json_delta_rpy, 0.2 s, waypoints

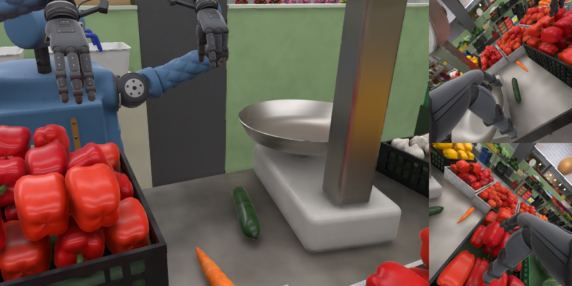R 521 83 350, 0 0 -100, 100 0 0, 96, tips 17 -13 122, 29 106 124, 6 107 125, -18 107 121. L 363 423 362, 1 -2 -100, -100 -2 -1, 65, tips 17 10 123, 28 -98 125, 6 -44 75, -13 -40 67. Camera 1280 54 517, -85 36 -37, 39 92 0

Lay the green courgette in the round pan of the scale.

{"right": {"position": {"x": 0.2, "y": 0.3, "z": -0.2}}, "left": {"position": {"x": 23.5, "y": -11.7, "z": -38.3}, "rotation": {"roll": -3.5, "pitch": -1.9, "yaw": 4.1}, "grip": 0.51, "thumb": {"thumb_x": 0.0, "thumb_y": -12.4, "thumb_z": 0.6}, "index": {"index_x": -1.0, "index_y": 10.3, "index_z": -0.7}, "middle": {"middle_x": 0.0, "middle_y": 0.4, "middle_z": 0.6}, "ring": {"ring_x": 0.2, "ring_y": -0.1, "ring_z": -0.3}}}
